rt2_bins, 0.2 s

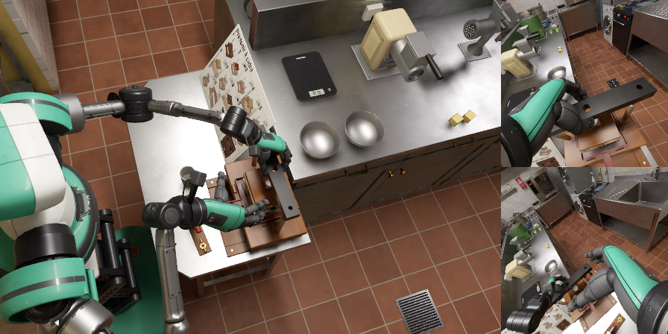R 452 -114 535, 55 62 -56, 65 -74 -18, 96, tips 15 -12 123, 21 106 124, 4 106 125, -13 107 122, -28 104 102. L 603 5 311, 2 -39 -92, -100 -4 0, 36, tips 15 -21 124, 23 -72 126, 6 -72 126, -10 -43 56, -22 -42 51. Base. Camera 287 -432 1424, 20 37 -90, 95 -30 9

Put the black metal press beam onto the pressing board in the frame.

0 128 128 128 128 128 128 0 128 128 128 128 128 128 128 128 128 128 128 128 128 128 128 128 128 126 128 128 126 199 128 128 128 128 128 128 128 128 128 128 128 128 128 128 128 128 128 128
